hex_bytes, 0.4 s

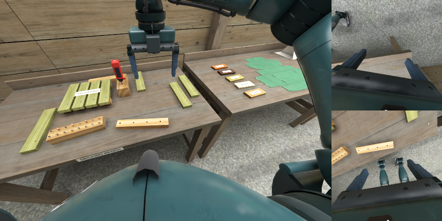R -35 183 334, 0 100 0, 99 0 12, 110. L -798 374 -7, 0 100 -1, -99 1 11, 110. Base. Camera 500, 0 73 68, 100 0 0

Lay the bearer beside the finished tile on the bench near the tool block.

8008008008008008000008008008008008008000008D2A604E0
